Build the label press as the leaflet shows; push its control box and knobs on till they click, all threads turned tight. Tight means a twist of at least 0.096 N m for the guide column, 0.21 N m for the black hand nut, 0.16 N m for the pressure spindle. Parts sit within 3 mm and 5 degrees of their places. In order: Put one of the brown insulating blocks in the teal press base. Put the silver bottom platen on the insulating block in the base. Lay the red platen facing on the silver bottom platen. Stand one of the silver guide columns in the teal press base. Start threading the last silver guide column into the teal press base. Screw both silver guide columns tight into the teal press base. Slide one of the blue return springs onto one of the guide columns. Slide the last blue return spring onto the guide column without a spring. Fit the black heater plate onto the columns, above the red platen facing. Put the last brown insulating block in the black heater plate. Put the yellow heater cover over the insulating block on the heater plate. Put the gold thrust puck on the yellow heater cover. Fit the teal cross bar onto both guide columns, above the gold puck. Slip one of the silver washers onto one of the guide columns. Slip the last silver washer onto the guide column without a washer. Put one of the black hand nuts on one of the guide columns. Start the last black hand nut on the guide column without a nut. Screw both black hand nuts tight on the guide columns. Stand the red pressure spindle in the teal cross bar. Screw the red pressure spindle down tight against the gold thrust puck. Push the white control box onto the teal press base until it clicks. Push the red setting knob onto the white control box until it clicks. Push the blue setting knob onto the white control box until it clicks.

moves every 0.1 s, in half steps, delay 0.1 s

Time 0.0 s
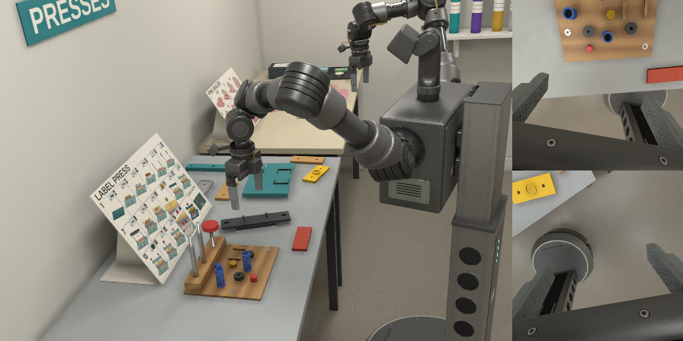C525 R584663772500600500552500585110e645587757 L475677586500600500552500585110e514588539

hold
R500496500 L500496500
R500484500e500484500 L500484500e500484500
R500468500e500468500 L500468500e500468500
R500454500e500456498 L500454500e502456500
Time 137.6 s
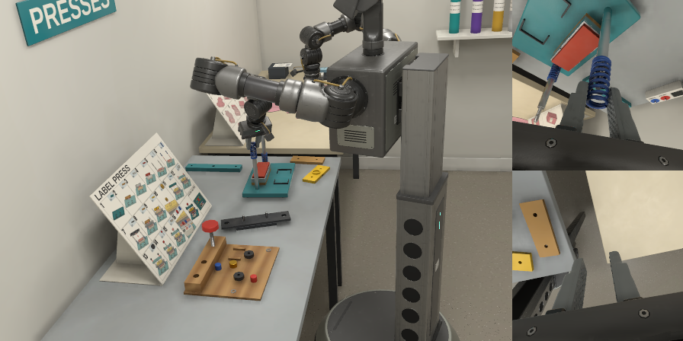C525 R542694818500600500524500597028e598605827 L476695720483587546406499466024e453605646

hold
L500512500
L500526500e497516506
L500542500
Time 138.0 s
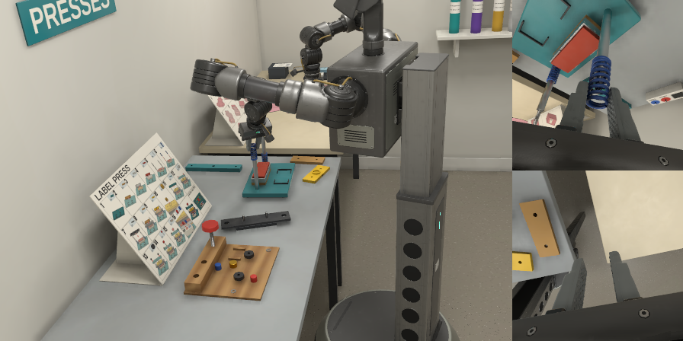C525 R542694818500600500524500597028e598605827 L476697720483587546406500466024e453606646

L500550500
L500556498
L500556498
L500556498
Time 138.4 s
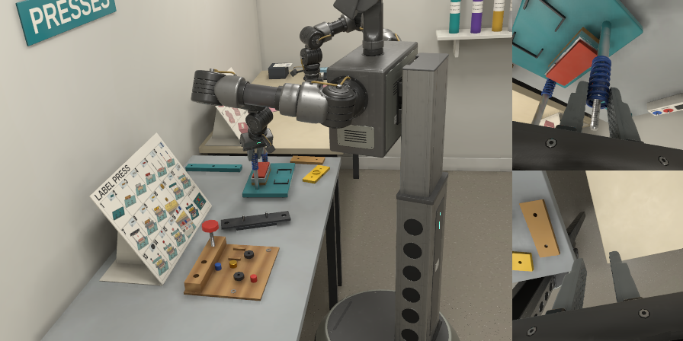C525 R542694818500600500524500597028e598605827 L476706721483587546406500466024e452614648

L500556500
L500556500
L500554500e498542504
L500546498e502534502
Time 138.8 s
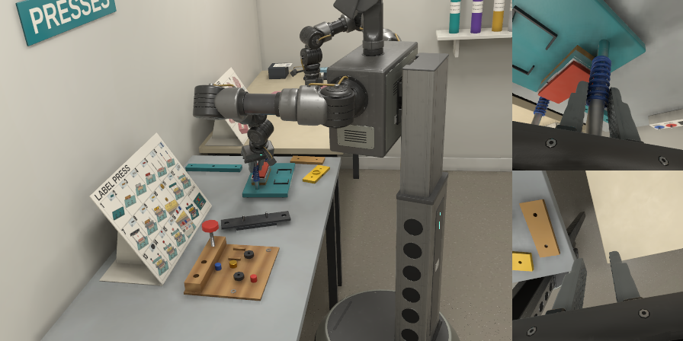C525 R542694818500600500524500597028e598605827 L476718721483587546406500466024e451625648

L500536500
L500526498
L500516500
L500508500
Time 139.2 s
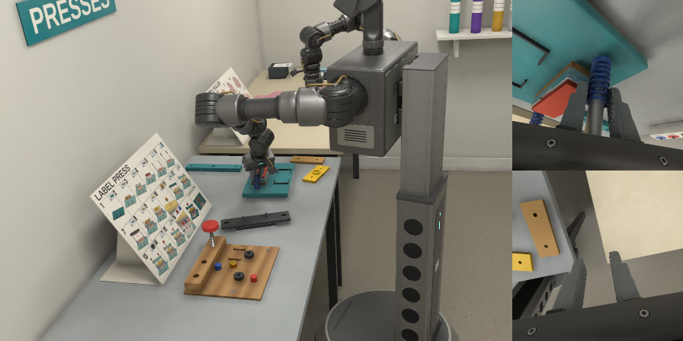C525 R542694818500600500524500597028e598605827 L476726720483587546406499466024e451632649

hold
hold
L500502500500500500540
L500502500500500500540
L500502500500500500540
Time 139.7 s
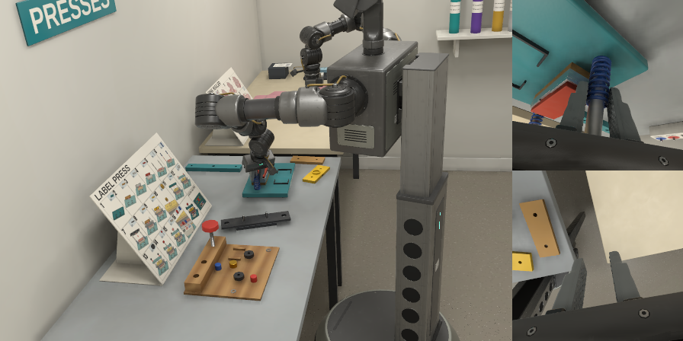C525 R542694818500600500524500597028e598605827 L476727721483587547406499466024e451633648

L500502500500500500540
L500500500500500500528
hold
hold
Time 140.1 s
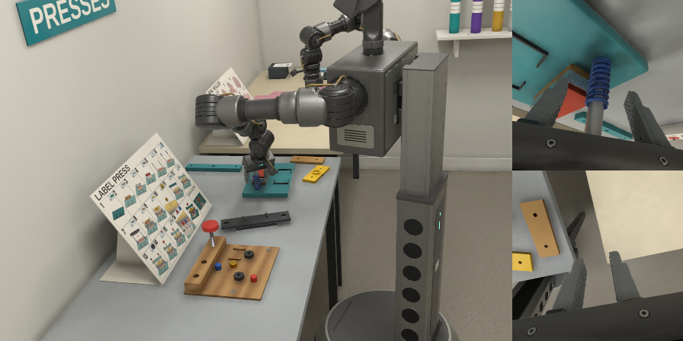C525 R542694818500600500524500597028e598605827 L476727721483587546406499466073e451633648

hold
L500492498
L500482498
L500464500
L502446500
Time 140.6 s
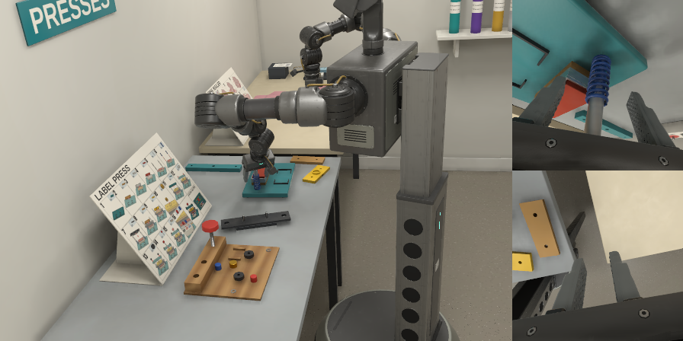C525 R542694818500600500524500597028e598605827 L476726720483587546406499466073e451631648

L502434500
L500428500
L500430500
L500428500e510430501
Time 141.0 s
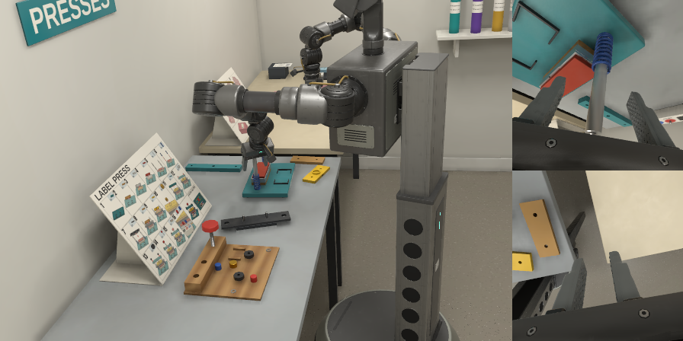C525 R542694818500600500524500597028e598605827 L476713720482587547406499466073e451621648

L500428500
L500430500
L500430496498498500500
L499432490496492498500
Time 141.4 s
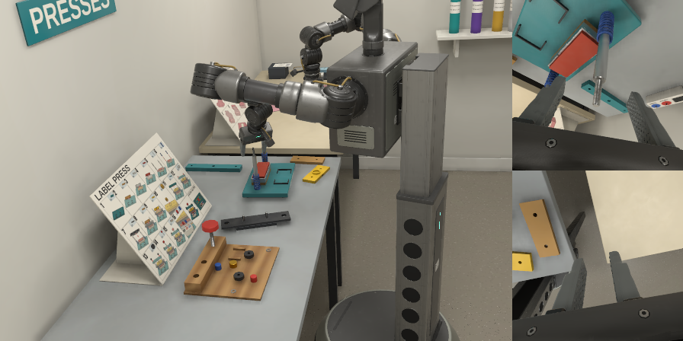C525 R542694818500600500524500597028e598605827 L476698720483587547406499466073e453607647

L498450478494484497500
L495480463490476497500
L496514449488468495500
L495536441487460491500e506494519
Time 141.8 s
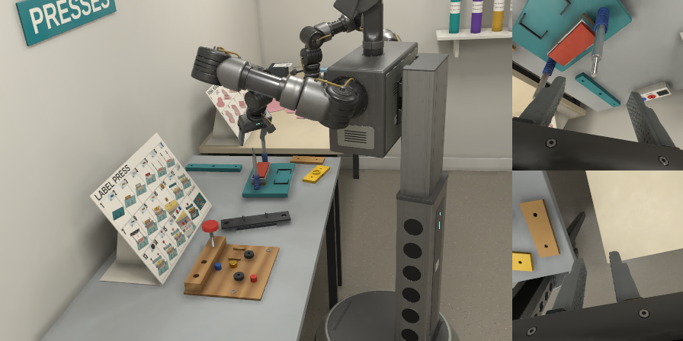C525 R542694818500600500524500597028e598605827 L475688716479589541410499456073e456596646

L494554427485452489500e502510520
L494568411483442485500e497524514
L497578399482434480500
L497580395484432479500
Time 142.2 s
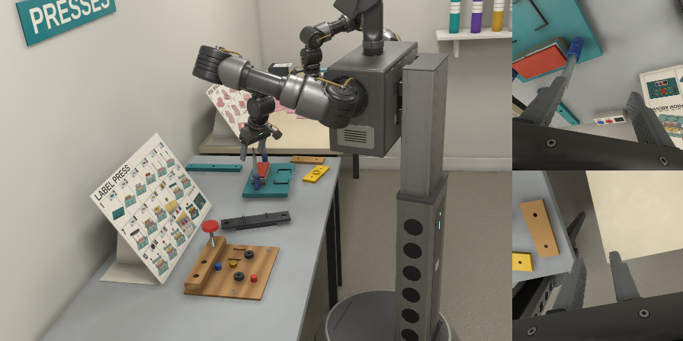C525 R542694818500600500524500597028e598605827 L474698701476594524430500428073e456598649

L499580398486432477500
L499582398490430473500
L500574408494436475500
L501566416496442478500e478578408
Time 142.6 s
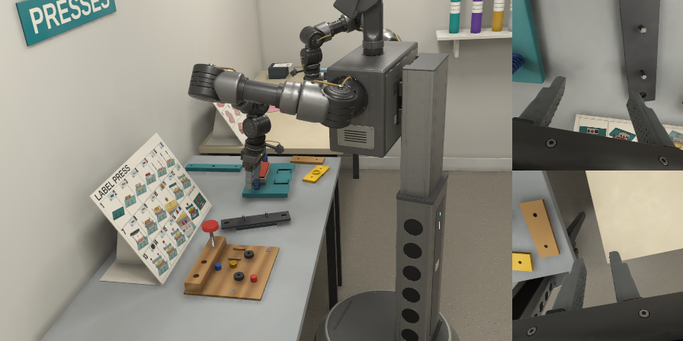C525 R542694818500600500524500597028e598605827 L474715680486599504473500404073e450610640

L501558436497456484500e485568418
L502558456499470488500
L500552476501482494500
L501540492500492498500
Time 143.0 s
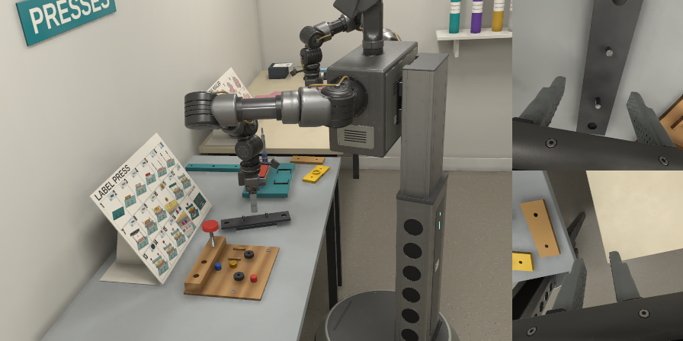C525 R541693818500600500524500597028e598605827 L474728665499600500507500400073e447625624

L500524498
hold
hold
hold
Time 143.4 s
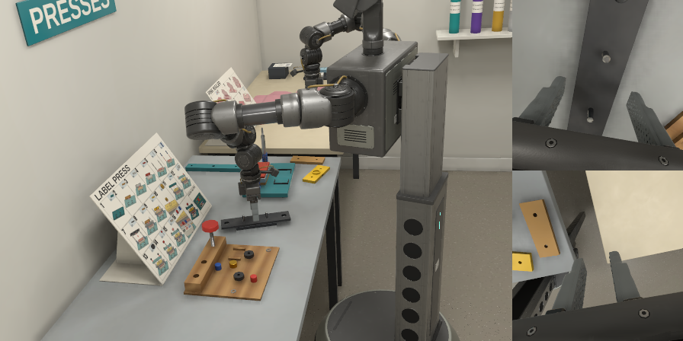C525 R542694818500600500524500597028e598605827 L474734664500600499510499401073e447630623

L500500500
L500502500
L500510502
L500518502500500498500
L500530500
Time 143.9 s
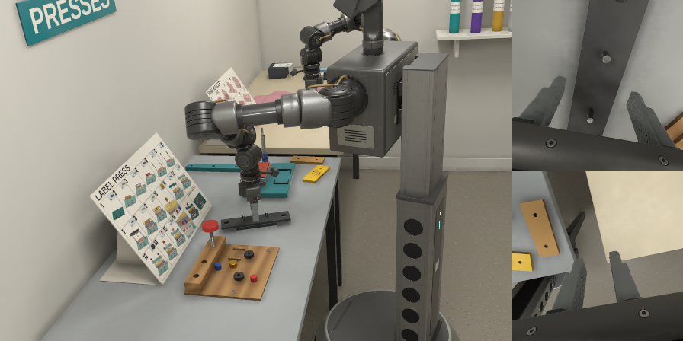C525 R542694818500600500524500597028e598605827 L474735664500600500510500401073e447630623

L500536500e503540494
L500532500502500500500e505542490
L500522498e503530486
L500510498e503516492
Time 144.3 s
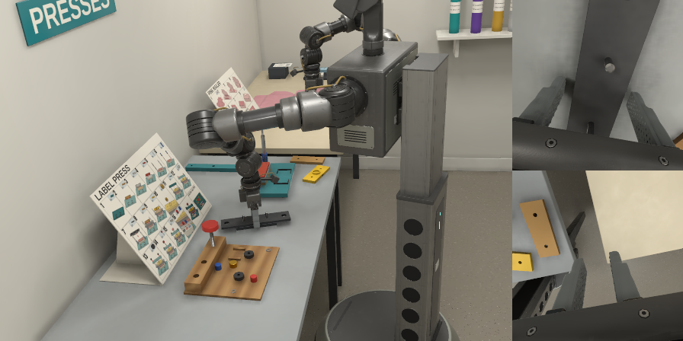C525 R542694818500600500524500597028e598605827 L474742665501600500510500401073e447637622

hold
hold
hold
L500500500500500500460
L500500500500500500460
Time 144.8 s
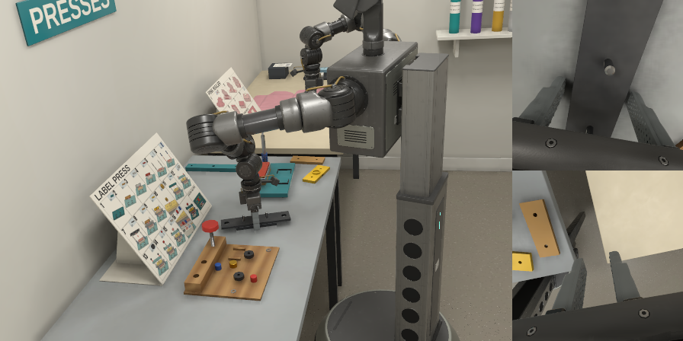C525 R542694818500600500524500597028e598605827 L474743664500600500510500401073e447639621

L500500500500500500460
L502500500500500500460
L502500500500500500490
L502500500500500500490
L500500500500500500490
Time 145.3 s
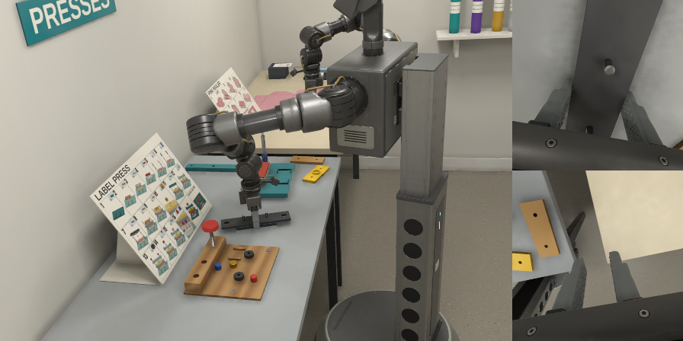C525 R542694818500600500524500597028e598605827 L474743664500600500510500401055e448639621

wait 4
L500488500
L500470502
L501442514500494500500
L504418526500488500500
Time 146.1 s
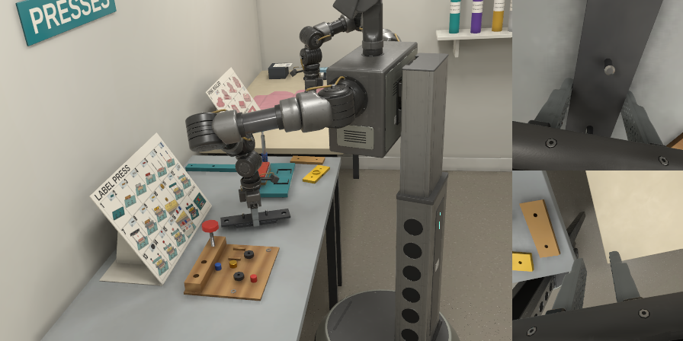C525 R541694818500600500524500597028e598605827 L474739665501600500511500401055e447638620

L506402553500478500500
L506400573500468500500e504420565
L507398585500462500500
L509398585500462500500
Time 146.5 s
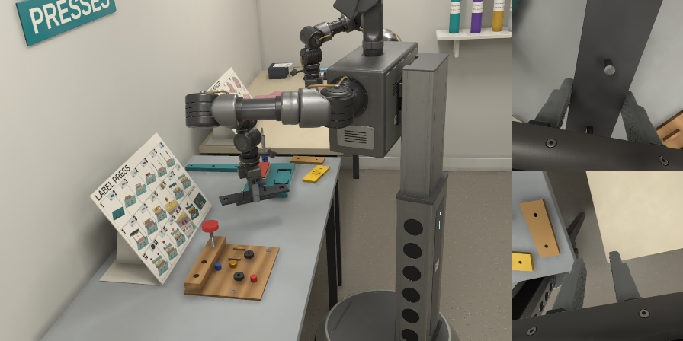C525 R541694818500600500524500597028e598605827 L475720676500600500529500404055e447624628

L507400583500462500500
L507400583500460500500
L508408589500458500500e532426569
L510418599500454500500e543420578
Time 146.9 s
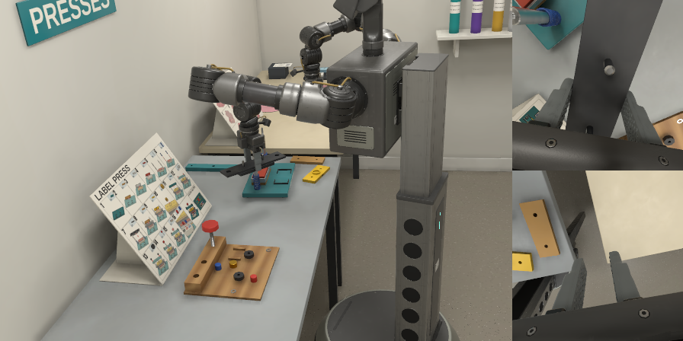C525 R541694818500600500524500597028e598605827 L476700694501600500555500417055e451609642

L511436611500450500500e547442586
L510452617500446502500e546474592
L510472621502444502500e548496596
L511486623502444500500e560494599
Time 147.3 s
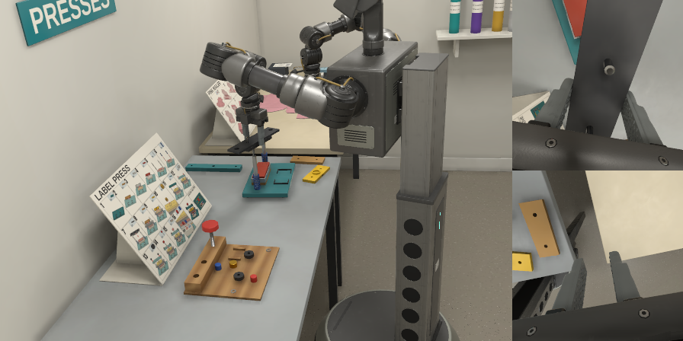C525 R542694818500600500524500597028e598605827 L478688718500600500582500443055e460598660

L511496611502448500500e562498594
L508502597502454500500e557510583
L506522571502466502500
L502542544502478500500
